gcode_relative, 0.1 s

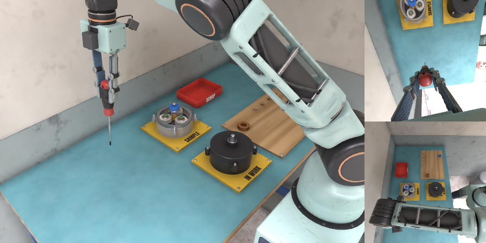R 584 148 1142, -2 12 -99, -99 -13 0, 31. Base. Camera -57 525 1583, 56 -57 -60, -72 -69 -1

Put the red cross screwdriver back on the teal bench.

G91 G1 X16.2 Y4.5 Z-11.3 A2.9 B0.1 C-0.2 S0.0
